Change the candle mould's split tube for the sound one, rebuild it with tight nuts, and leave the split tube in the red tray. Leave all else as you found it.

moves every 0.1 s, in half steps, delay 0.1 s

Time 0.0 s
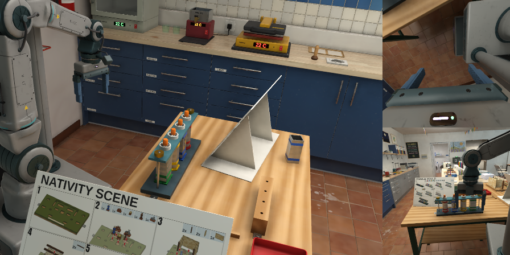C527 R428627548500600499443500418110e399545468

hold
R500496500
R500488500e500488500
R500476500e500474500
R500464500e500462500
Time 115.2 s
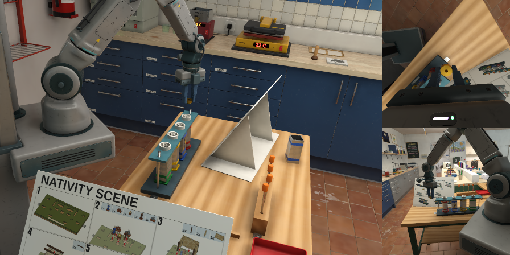C527 R513640582500600500588500547028e472522531

R495568532500610500500
R495580532502610501500
R497588532502606499500
R496590528501598498500
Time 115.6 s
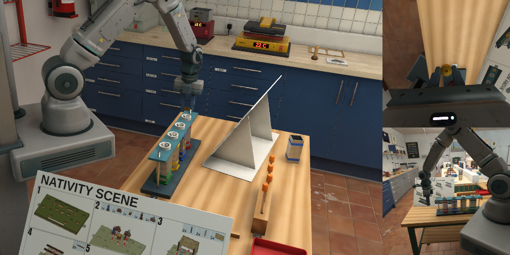C527 R512656590500600500591500459028e474532550

R497586520500568500500
R499578510500538500500
R499560502500516500500
R500540500
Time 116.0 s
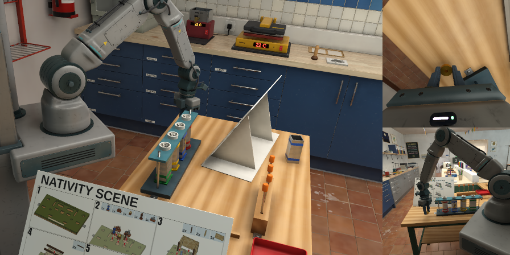C527 R512674593500600499565500424028e478542560

R500518500
hold
hold
R500504500500500500514
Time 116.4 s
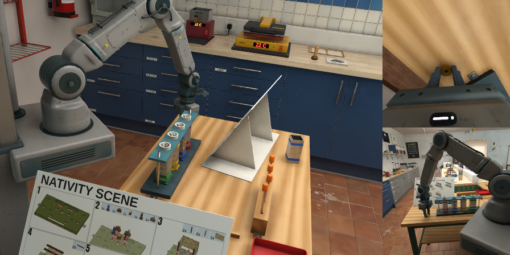C527 R512677594500600500565500424028e478544561

hold
hold
hold
R499486498
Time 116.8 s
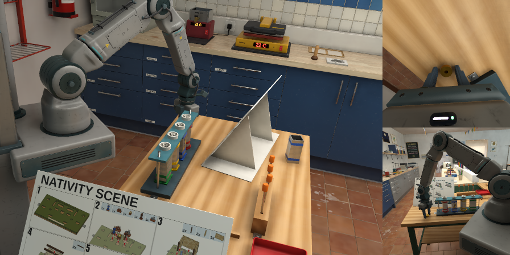C527 R512678594500600500565500424042e478544561

R498462499
R498430499
R499404498500504500500
R500392494500508500534
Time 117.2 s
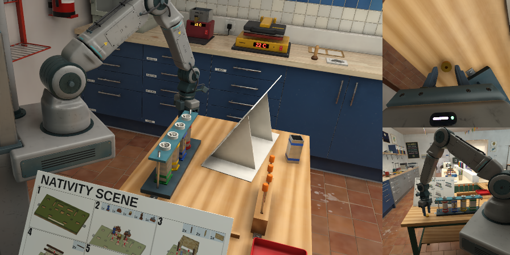C527 R511667594500600500565499424042e473535557

R497388489500512500500
R498394485500516500500
R497402481499518502500
R496426476499526502500
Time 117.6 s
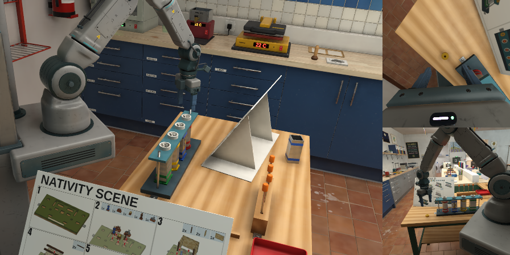C527 R511644591501600500557499418076e463522548

R496458468500536500500
R494482453500556500500
R494494432499582502500
R491498419499602502500
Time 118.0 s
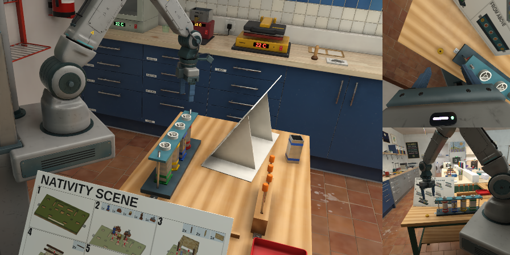C527 R510636584501600500533500406076e458518545

R489500412500610500500
R489500412500610500500
R489500410500612500500
R491502411500612500500
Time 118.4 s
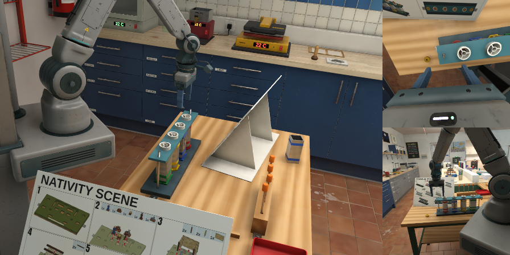C527 R508636564500600500448500414076e452513540

R489502412500612500500
R489500412500612500500
R489500410500610500500e489490478
R489500412500596500500
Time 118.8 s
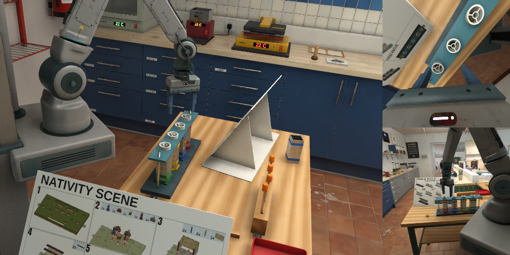C527 R506636548500600500404500471076e449511538

R490500414500572500500
R491500427500544500500
R494502446500520500500
R496502468
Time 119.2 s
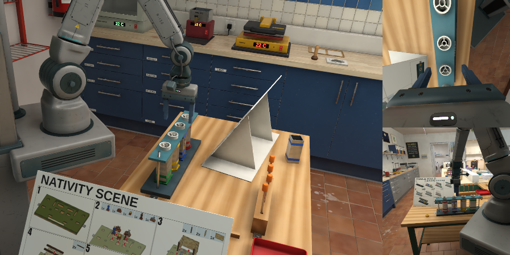C527 R503636529500600500404500527076e448509532

R499500487
hold
hold
R500500500
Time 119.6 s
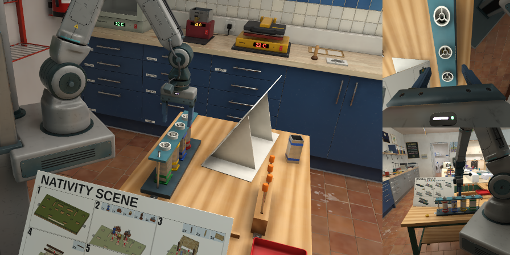C527 R503636526500600500404500528076e448509531

hold
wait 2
R499520502
R499542502
R499550502
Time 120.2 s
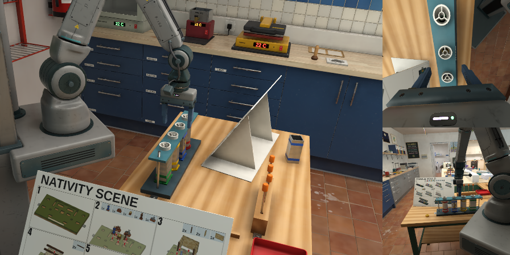C527 R503639526500600500404500528076e449509532

R500542500
R500524500
hold
hold
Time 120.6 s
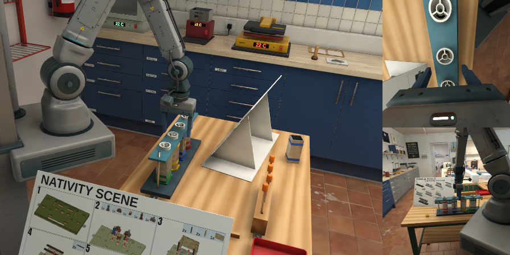C527 R503646526500600500404500528076e456513534

R498498499500500500469
hold
R500500500
hold
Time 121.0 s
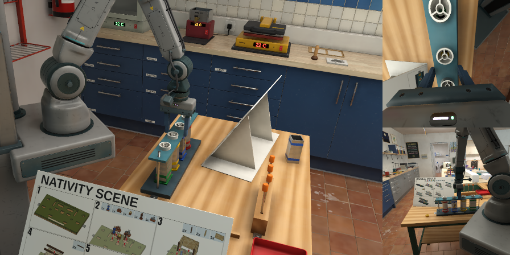C527 R503646526500600500404500528055e456513534

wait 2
R500482500
R500464500
R501450498
R499446498
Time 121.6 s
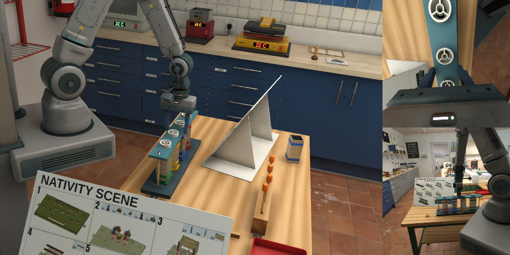C527 R503642526500600500404500528055e451510533

R501452488
R504462476
R507478458
R508492446
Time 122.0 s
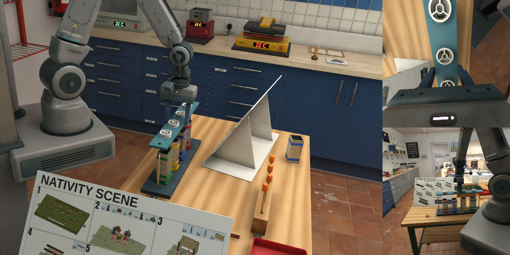C527 R503633524500600500404500528055e446508530

R508500442
R507502444
R509504444498500499500
R510504442
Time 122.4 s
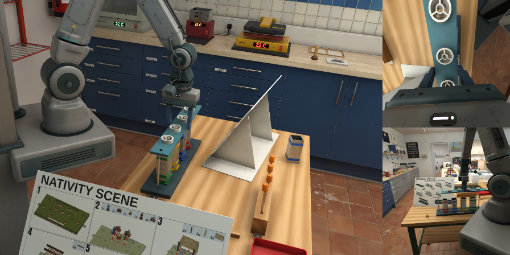C527 R505633512500600500404500528055e448508526

R510504442
R508504442
R507506444
R507508444
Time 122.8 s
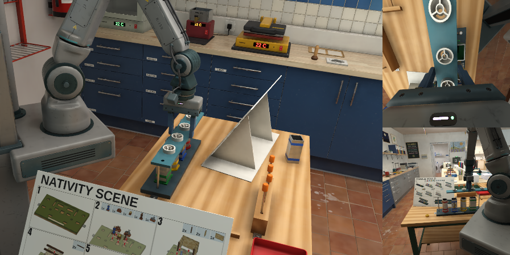C527 R507635500500600500404500527055e453509523

R509510444
R509512444
R508516446
R510516447
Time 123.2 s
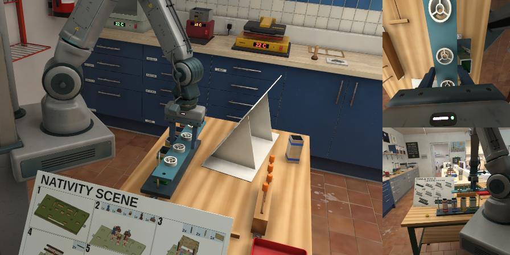C527 R508637488500600500404500527055e459512519

R514518448
R518518449
R525520455
R529522460
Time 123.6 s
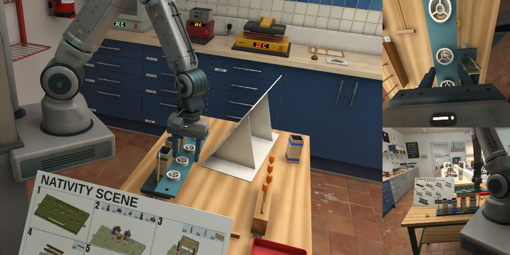C527 R511642477500600500404500527055e466516513

R527532468
R521540475
R515544481
R514544485
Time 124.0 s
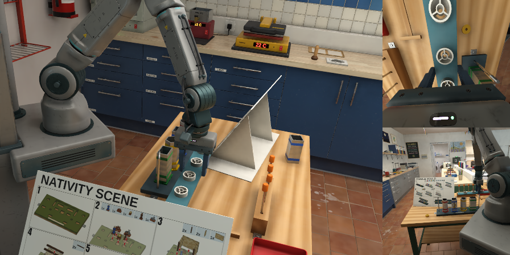C527 R517649470500600500404500528055e475523509

R511546489
R512546487
R509548488
R509546490
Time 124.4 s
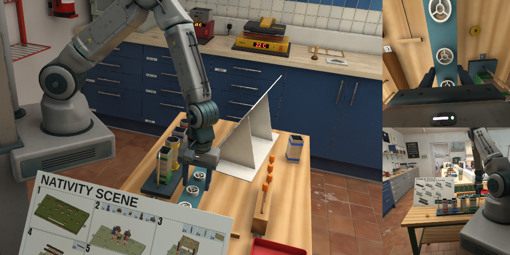C527 R520659467500600500404500528055e483530505

R507546489
R506546491
R504542495
R502536499
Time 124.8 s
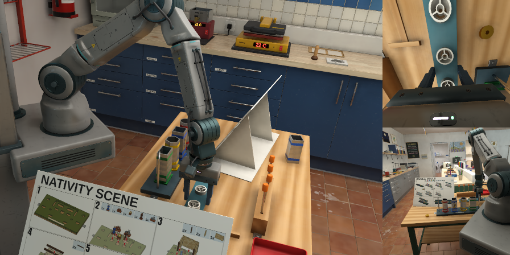C527 R522671465500600500404500528055e490539499

R500528500
R501520498
R500510500
hold
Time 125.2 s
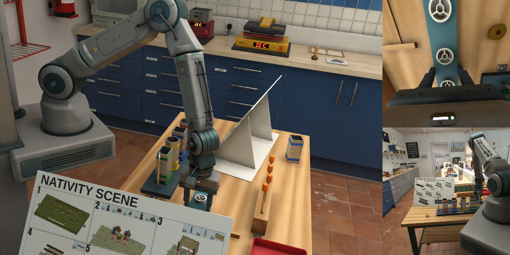C527 R522678465500600500404500528055e492542497

hold
hold
R500500500500500500520
hold
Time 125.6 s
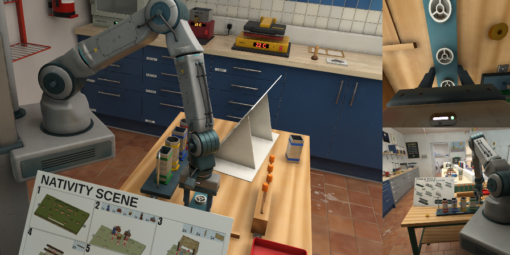C527 R522678465500600500404500528055e492542497

hold
hold
R500496500
R500476500
R499450502
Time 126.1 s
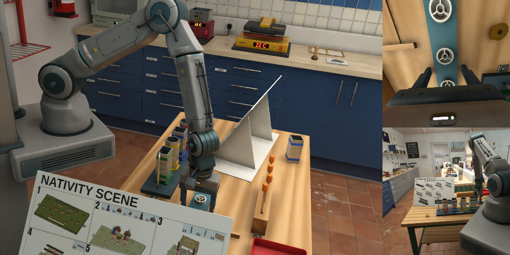C527 R522677465500600500404500528075e492542497

R496430514498500499500
R492418529498500501482
R489414549496500501500
R485412562495500503500
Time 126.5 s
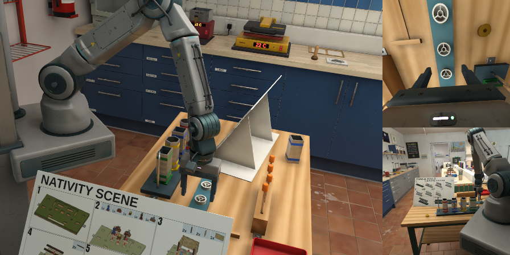C527 R521664467500600499404501528070e486533504

R482416572495500503500e436442567
R480424580495500503500
R478446589495500503500
R475466601495500503500
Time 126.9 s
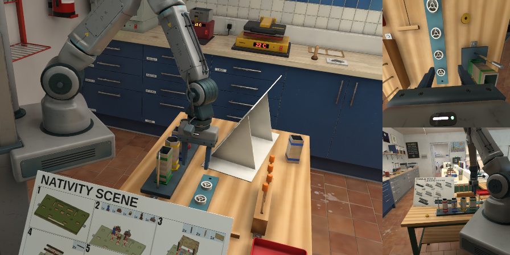C527 R518646482499600495404501528057e472520519

R474484609495500503500
R474494609495500503500
R474498611495500503500
R474496611495500503500
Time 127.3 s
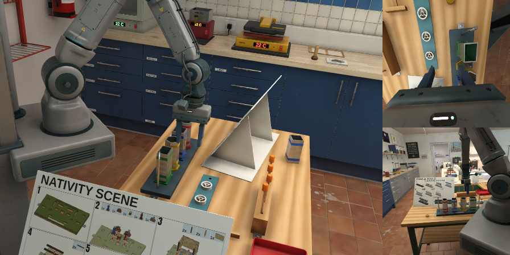C527 R512641507498600491404500528057e460515536

R472496609495500503500
R475498601496500501500
R480498580498500501500
R487498555498500501500
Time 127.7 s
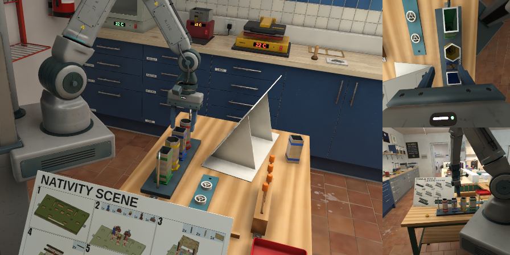C527 R507641527497599487404500528057e453515545

R495498528
R499500510
hold
hold
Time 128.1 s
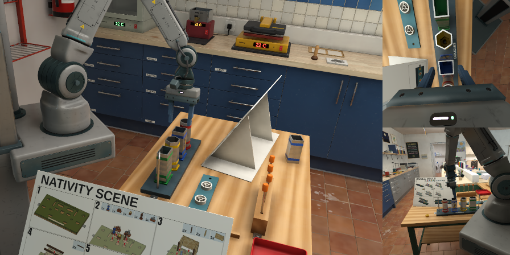C527 R505641535496599486404500528057e450515549

hold
hold
hold
R500516500
R500532500
